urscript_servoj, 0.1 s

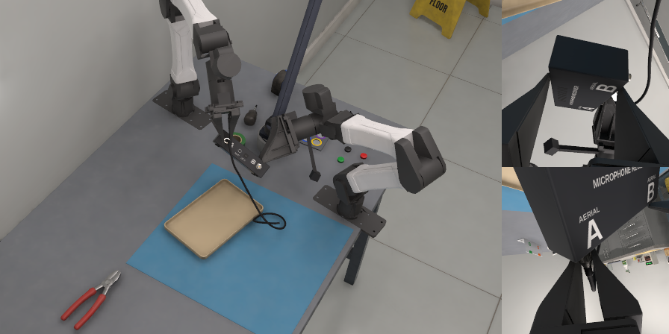R joints 61 -8 99 43 96 11, 253 23 222, 45 57 -69, -75 66 7, 14. L joints 102 -44 158 5 155 -20, 181 91 148, 81 -55 -20, 50 49 71, 74. Camera 1170 733 1395, -56 -38 -74, -62 79 6
servoj([1.0592, -0.1395, 1.7215, 0.7524, 1.6803, 0.1977]) # right
rq_move(207) # right
servoj([1.7764, -0.7659, 2.7583, 0.0838, 2.7080, -0.3508]) # left
rq_move(2) # left

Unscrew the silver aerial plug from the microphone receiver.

servoj([0.8498, -0.1607, 1.7994, 0.6562, 1.1701, 0.0655]) # right
rq_move(218) # right
rq_move(19) # left
